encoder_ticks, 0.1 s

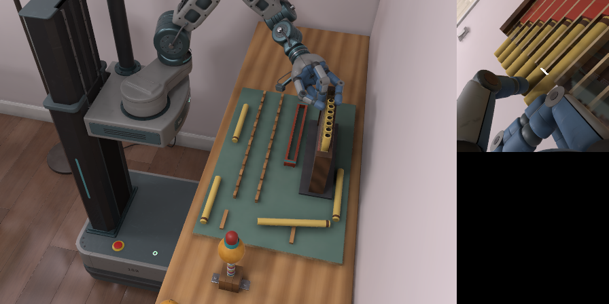R joints -70 58 30 110 66 -9 -44, 613 -57 1040, 55 -81 -20, 83 56 0, 27, tips 0 -20 158, -23 0 94, 0 26 157, 17 0 122. Torso joints 535. Base. Camera 552 -1054 1877, -14 67 -73, 98 21 1
1256,2713,2392,3295,2803,1944,1546,27,0,-20,158,-23,0,94,0,26,157,17,0,122,535,0,0,2048

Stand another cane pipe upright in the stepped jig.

1253,2712,2384,3297,2804,1949,1541,27,0,-20,158,-23,0,98,0,26,157,24,0,109,535,0,0,2048
